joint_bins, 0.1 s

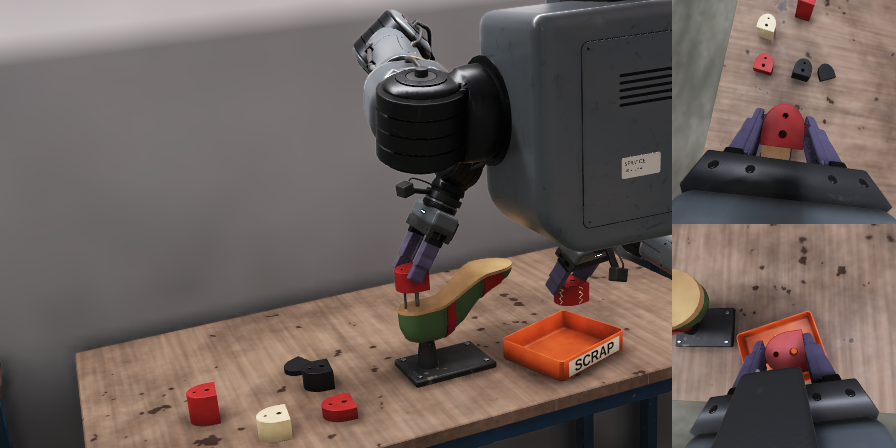R joints -16 -3 -2 123 -10 -72 -1, 444 -185 903, 56 12 -82, 20 -98 -1, 53. L joints 103 -12 -137 75 -79 21 80, 490 109 971, -2 53 -85, 100 3 0, 55. Torso joints 490. Base. Camera -885 613 1524, 92 -25 -30, -29 -95 -10

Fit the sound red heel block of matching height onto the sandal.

128 128 128 128 128 128 128 119 124 127 126 125 129 126 128 122 128 128 128 128
